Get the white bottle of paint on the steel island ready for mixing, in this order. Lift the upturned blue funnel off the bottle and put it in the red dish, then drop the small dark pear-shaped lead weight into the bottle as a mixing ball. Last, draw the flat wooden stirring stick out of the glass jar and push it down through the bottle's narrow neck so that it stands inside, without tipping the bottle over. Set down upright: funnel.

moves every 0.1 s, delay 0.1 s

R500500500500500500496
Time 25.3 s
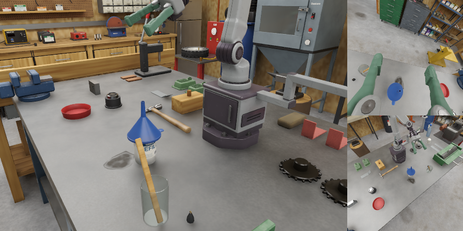C524 R476517427425551458446488583100

R498505500501504499500
R495513501501509497489
R492521504502514497500
R491528506502517498491
R493534509502519499500
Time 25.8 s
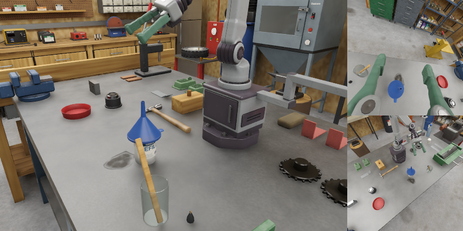C524 R473524428421555471458487590085

R495537512501520501491
R497537513500520503500
R499536514499519504491
R501537515499518506500
R502537515498518507491
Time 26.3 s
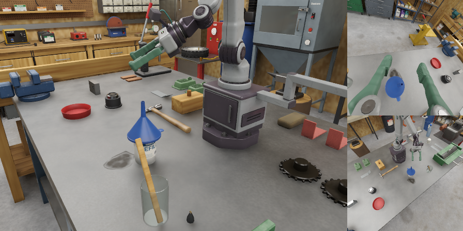C524 R471545435413550504496485599062

R503536516497517508500
R505535516497516509493
R505533515496515510500
R505530513496514510497
R504524511496512510500
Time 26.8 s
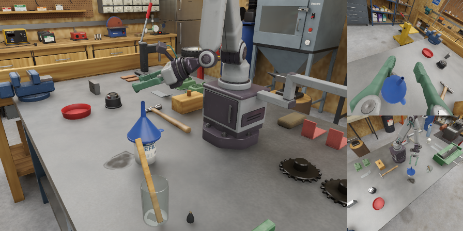C524 R473563443411535527526493596043

R503517508496510511500
R502510505497507508500
hold
hold
R500502501
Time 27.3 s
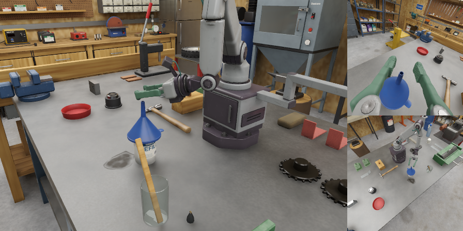C524 R474568446410527535536500593043

R501511501
R501520501
R500525501499500500500
R500526501
R500522500
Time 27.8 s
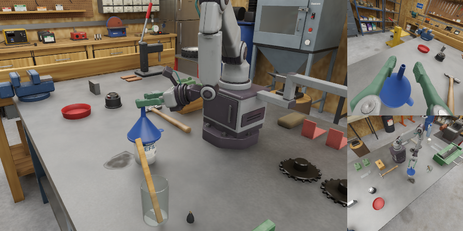C524 R474577446410527535537501593043

R500516499
R500509500
hold
hold
R500500500500501500467
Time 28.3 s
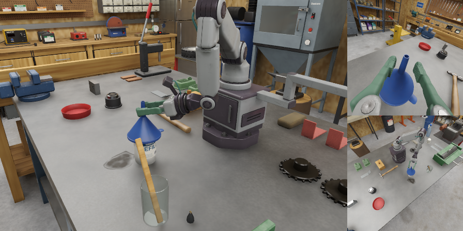C524 R474583446410527535536501593043

hold
hold
hold
hold
hold
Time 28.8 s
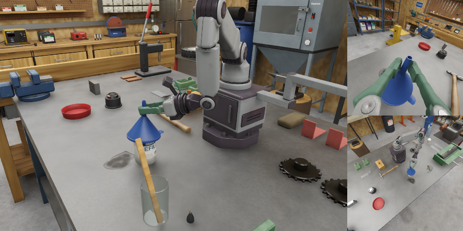C524 R474583446410527536537501593017

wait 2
R500487500
R499472500
R495459501
R489455503501500500500
R473468508502500499500
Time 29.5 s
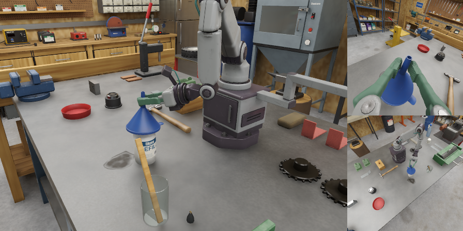C524 R474572446411527535537501593017

R458486514503501499500
R450501519504501499500
R450509522503500498500
R451512525503500498500
R453512527503500498500
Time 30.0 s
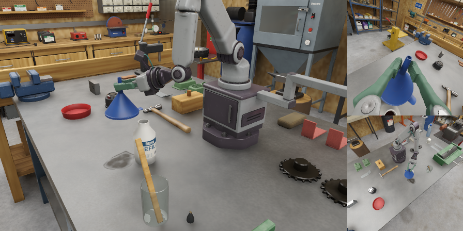C524 R453566454412528538538495592017

R455512529502500498500
R456512532502500498500
R457512534502500498500
R459513536502500498500
R461513538502501497500
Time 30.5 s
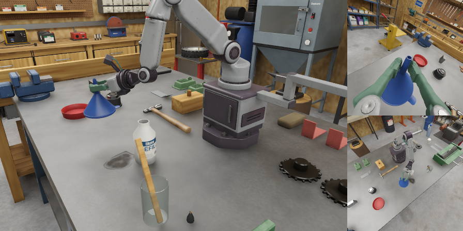C524 R428571470413530540539490592017

R462513539502500497500
R463513540502500497500
R465514541
R466514542501500498500
R468514543501499497500
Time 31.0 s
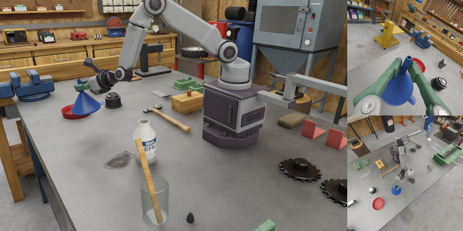C524 R408577490415532542539484591017

R469514544501499497500
R470515545501499497500
R472516546501500497500
R473516547501500497500
R474516548501499497500
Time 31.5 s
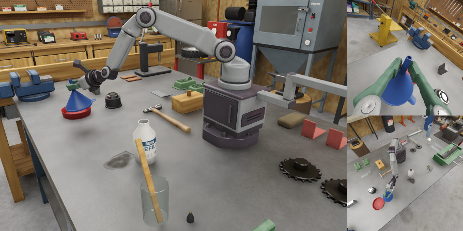C524 R389585516417536543538480590017

R475516548501499498500
R478516546501499498500
R480515544501499497500
R485513536
R490510526500499499500
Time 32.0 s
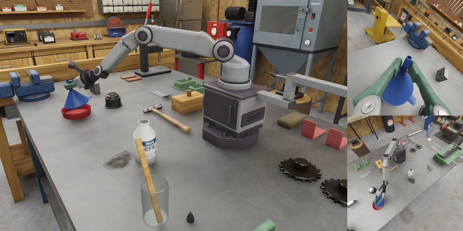C524 R376592541418539542535476591017

R495506513
R498503504
hold
hold
hold
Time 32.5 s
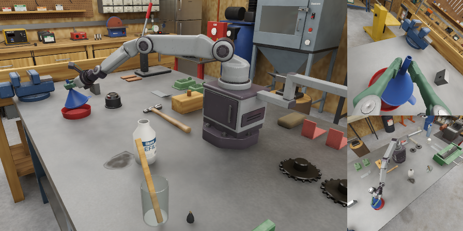C524 R374594545418539541534476591017

hold
R498510495499500500500
R497520492497500500500
R498523493
R499520497
R499513499
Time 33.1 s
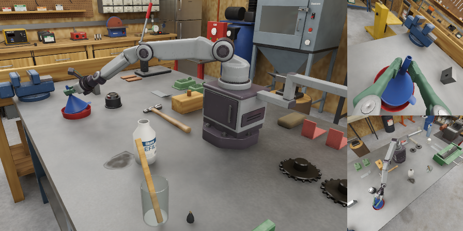C524 R374601543418540540534478591017

R499506500500500500526
hold
hold
hold
hold
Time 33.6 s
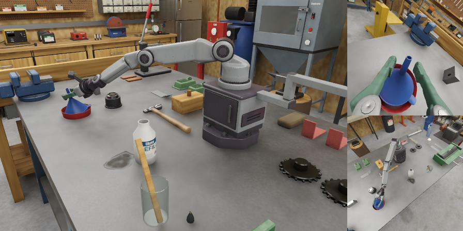C524 R373604543418540540534478591043

hold
hold
hold
hold
R500487497
R500474493499500500500
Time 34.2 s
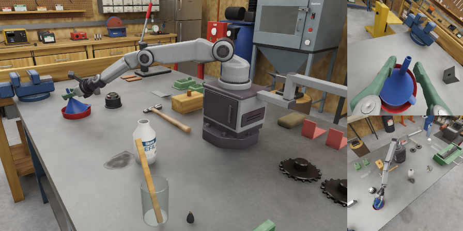C524 R373603543418540540534478591043

R501464482499499500500
R504464471498497499500
R507470460498495499500
R509480451499494500500
R511488447499493500500
